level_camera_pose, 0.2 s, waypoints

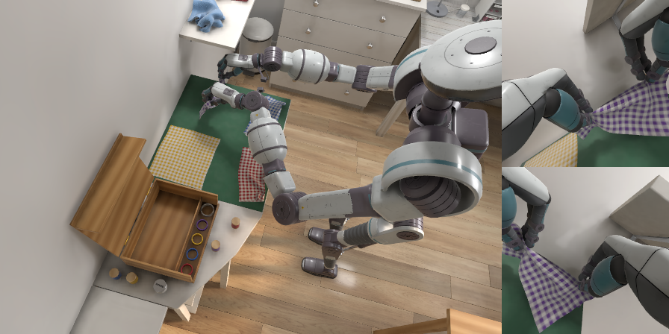R -26 1206 1158, -52 85 7, -84 -53 14, 0, tips 22 48 154, 30 65 155, 6 61 155. L -71 1206 1002, -48 85 22, 78 53 -33, 0, tips 21 -46 153, 31 -65 155, 5 -68 154. Base. Camera 1328, 8 87 49, 100 -9 0
R493801540448585507416447514000t500500500i500500500m500500500 L482802501452585522578553467000t500500500i500500500m500500500 B500500500

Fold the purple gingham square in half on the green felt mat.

R491803540448585508416447514000t501511497i500493498m500496498 L479804501452585522578553467000t502490497i499507498m500502499
